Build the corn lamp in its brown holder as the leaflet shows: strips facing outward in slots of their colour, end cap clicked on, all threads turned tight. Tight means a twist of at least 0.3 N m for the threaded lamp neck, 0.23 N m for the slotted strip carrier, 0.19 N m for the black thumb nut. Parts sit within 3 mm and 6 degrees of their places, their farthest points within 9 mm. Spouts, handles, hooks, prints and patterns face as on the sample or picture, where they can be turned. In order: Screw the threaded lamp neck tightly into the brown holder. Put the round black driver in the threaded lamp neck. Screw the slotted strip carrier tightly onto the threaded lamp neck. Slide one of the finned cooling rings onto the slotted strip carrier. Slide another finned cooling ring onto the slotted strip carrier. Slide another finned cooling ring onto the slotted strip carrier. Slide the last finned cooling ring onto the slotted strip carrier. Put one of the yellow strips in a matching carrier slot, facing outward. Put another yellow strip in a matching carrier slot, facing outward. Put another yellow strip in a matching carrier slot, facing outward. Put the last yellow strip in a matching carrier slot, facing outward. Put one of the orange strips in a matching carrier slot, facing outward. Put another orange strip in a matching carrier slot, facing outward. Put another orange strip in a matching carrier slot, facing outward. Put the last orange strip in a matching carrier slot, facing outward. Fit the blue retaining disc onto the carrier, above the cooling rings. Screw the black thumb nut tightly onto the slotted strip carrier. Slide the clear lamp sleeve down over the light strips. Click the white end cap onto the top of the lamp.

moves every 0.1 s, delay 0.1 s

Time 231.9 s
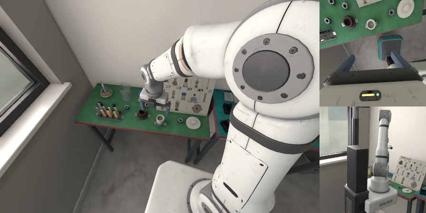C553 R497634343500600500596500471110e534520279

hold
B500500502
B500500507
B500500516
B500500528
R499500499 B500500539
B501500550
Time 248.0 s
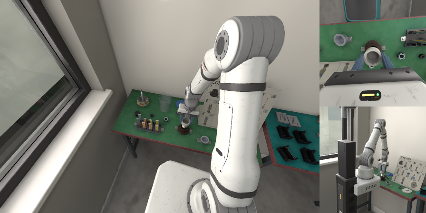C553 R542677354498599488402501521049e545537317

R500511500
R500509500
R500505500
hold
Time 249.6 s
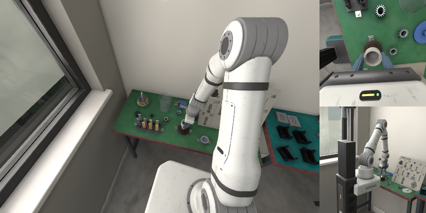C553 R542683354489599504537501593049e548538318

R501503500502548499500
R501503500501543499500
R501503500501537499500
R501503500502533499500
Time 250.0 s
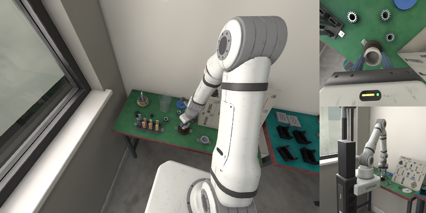C553 R542683354494599510587500549049e546537317

R500502500502531500500
R500502500501531500500
R500502500501531500500
R500502500501531500500
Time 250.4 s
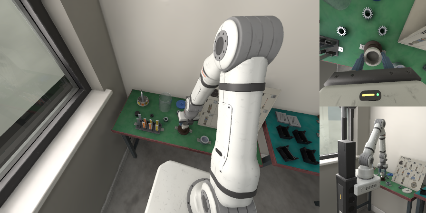C553 R542683354499599512600500507049e544537317

R500502500501531500500
R500503500500535500500
R500503499500542500500
R500503499500549500500
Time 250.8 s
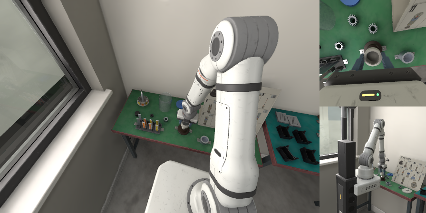C553 R542683354505599512593500463049e542537317

R500503499500554500500
R500503499500557500500
R500503499500559500500
R500503499500559500500
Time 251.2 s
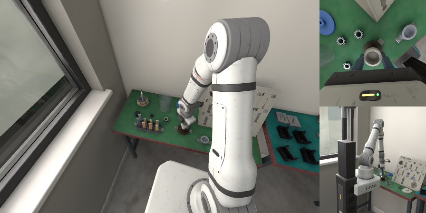C553 R542683354512599506545500411049e540538318

R500503499501559500500
R500503499501559500500
R500503499501560500500
R500503499501560500500
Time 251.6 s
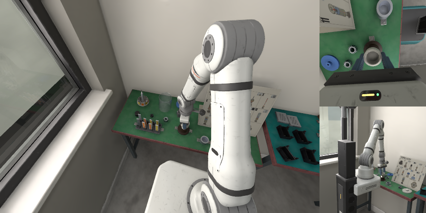C553 R542683354513599495465500406049e539540320

R500503499501559500500
R500503499501552500500
R500503499501532500500
R500503499501513499500
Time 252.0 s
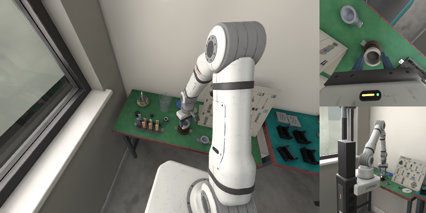C553 R542684354505599488409500459049e542541321

hold
hold
hold
R500503499501500499511
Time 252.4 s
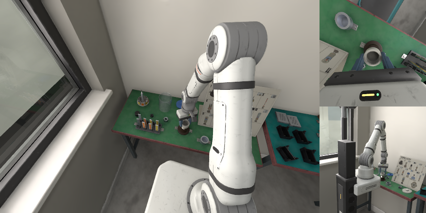C553 R542684354504599488405500469049e543541321

hold
hold
hold
R501499501502500501500
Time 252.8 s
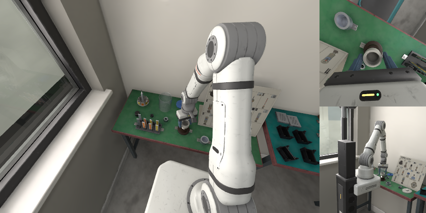C553 R542684353505599488405501469060e542542322

R500498501508500503500
R500497501511493504500
R500497500508473503500
R500499501503453501500
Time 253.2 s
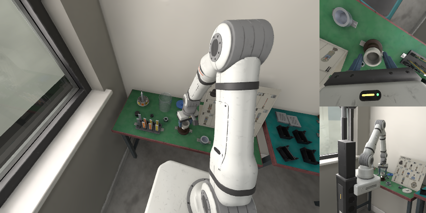C553 R542684354501600499407501462060e543540320

R500500501500443500500
R500500500500441500500
R500500499500440500500
R500500500499440500500
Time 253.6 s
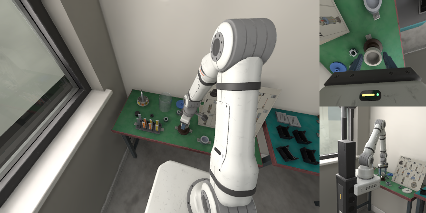C553 R542684354501600501461501408060e544539319

R500500500499441500500
R500500500499441500500
R500500500500441499500
R500500500500441499500
